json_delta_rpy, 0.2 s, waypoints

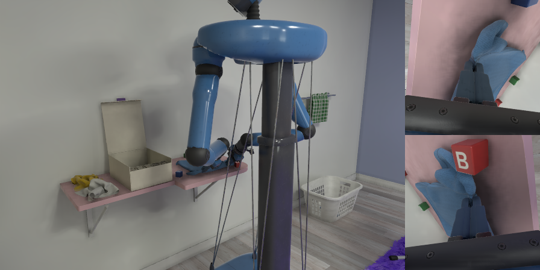R 331 -106 36, 67 0 -74, -73 17 -66, 4. L 330 71 37, 67 0 -74, 73 18 66, 4. Base. Camera -892 1002 556, 78 -59 -21, -60 -80 -1

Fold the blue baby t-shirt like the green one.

{"right": {"position": {"x": -2.4, "y": 0.1, "z": 0.3}, "rotation": {"roll": 0.1, "pitch": 0.0, "yaw": 0.0}, "grip": 0.20}, "left": {"position": {"x": -1.7, "y": 1.1, "z": -0.1}, "grip": 0.20}, "base": {"forward": 0.2, "left": 0.1, "turn_left": 0.0}}
